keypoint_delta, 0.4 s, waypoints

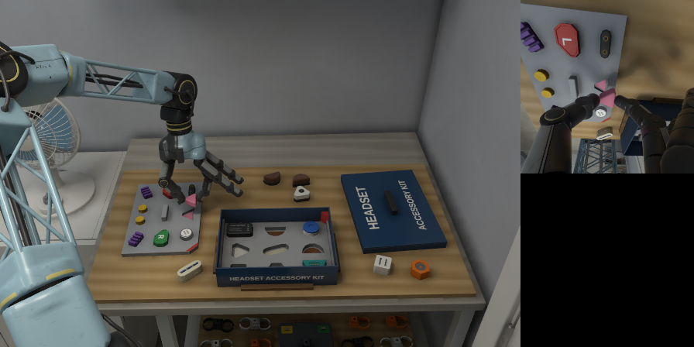R -204 854 986, 4 98 -20, 100 -3 6, 24, tips 0 -25 177, 30 126 156, 0 22 179, -30 123 158. Base. Camera 943, -2 63 78, 100 3 0

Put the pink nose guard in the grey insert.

R488500495513498500484500497t500507498i500500500m500488496r500503497 B500500500
